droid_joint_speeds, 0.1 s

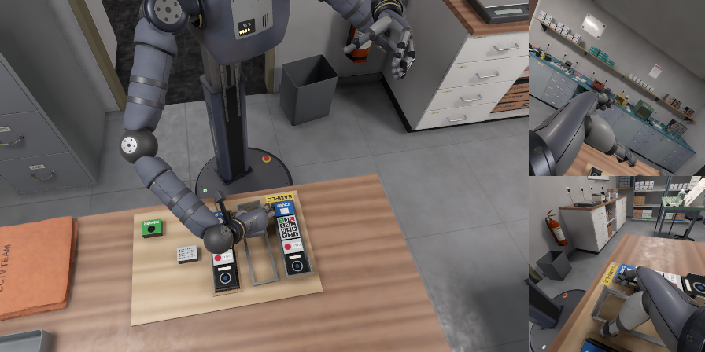R joints 39 40 -53 62 -71 81 127, 446 -217 61, -57 22 -79, 36 93 0, 88, tips 15 -5 125, 24 99 126, 6 99 125, -10 40 66, -21 39 59. L joints 45 36 -23 133 -134 57 -86, 498 50 553, 21 -95 -23, -96 -16 -24, 96, tips 15 12 123, 21 -106 124, 4 -106 125, -13 -107 122, -28 -104 102. Torso joints 858. Camera 871 -458 1011, -45 30 -84, 54 84 1

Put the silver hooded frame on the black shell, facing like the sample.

[-0.03, -0.08, -0.02, -0.17, -0.02, -0.03, -0.14, 0.08, 0.000, 0.000, 0.000, 0.000, 0.000, 0.000, 0.000, 0.000, 0.000, 0.000, 0.000, 0.000, 0.000, 0.000, 0.000, 0.00, 0.00, 0.00, 0.01, -0.01, 0.01, 0.01, 0.00, 0.000, 0.000, 0.000, 0.000, 0.000, 0.000, 0.000, 0.000, 0.000, 0.000, 0.000, 0.000, 0.000, 0.000, 0.000, 0.000]
